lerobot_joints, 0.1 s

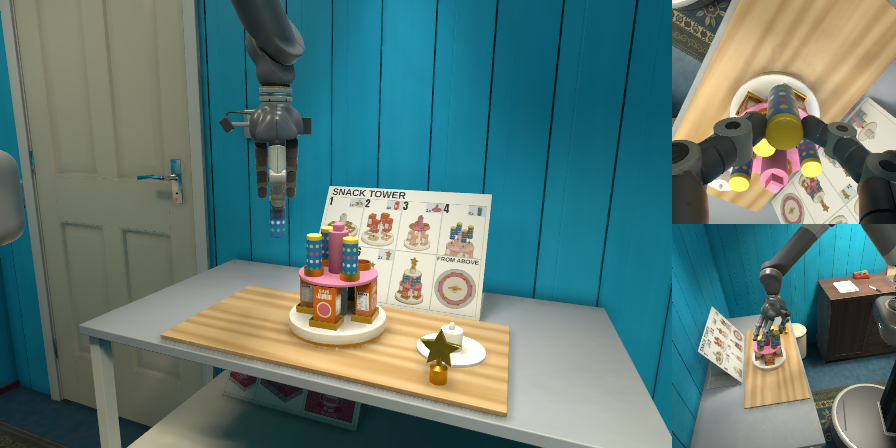R joints 5 33 17 100 -25 54 -45, 617 85 280, 2 3 -100, 68 73 3, 24, tips 0 -25 175, 30 98 175, 0 23 177, -30 99 175. Torso joints 857. Camera 38 -522 393, 77 61 -19, 62 -78 1
{"j1.pos": 5.3, "j2.pos": 33.2, "j3.pos": 17.1, "j4.pos": 100.4, "j5.pos": -25.5, "j6.pos": 54.3, "j7.pos": -44.9, "grip.pos": 16, "thumb_x.pos": 0.0, "thumb_y.pos": -25.0, "thumb_z.pos": 175.2, "index_x.pos": 30.3, "index_y.pos": 97.7, "index_z.pos": 175.1, "middle_x.pos": 0.0, "middle_y.pos": 22.6, "middle_z.pos": 177.4, "ring_x.pos": -30.3, "ring_y.pos": 99.2, "ring_z.pos": 174.7, "t1.pos": 856.5}

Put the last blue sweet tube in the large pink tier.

{"j1.pos": 6.8, "j2.pos": 35.1, "j3.pos": 15.6, "j4.pos": 92.5, "j5.pos": -26.2, "j6.pos": 61.1, "j7.pos": -47.1, "grip.pos": 6, "thumb_x.pos": 0.0, "thumb_y.pos": -14.4, "thumb_z.pos": 171.7, "index_x.pos": 30.3, "index_y.pos": 96.1, "index_z.pos": 175.9, "middle_x.pos": 0.0, "middle_y.pos": 5.9, "middle_z.pos": 171.7, "ring_x.pos": -30.3, "ring_y.pos": 97.8, "ring_z.pos": 175.2, "t1.pos": 856.5}
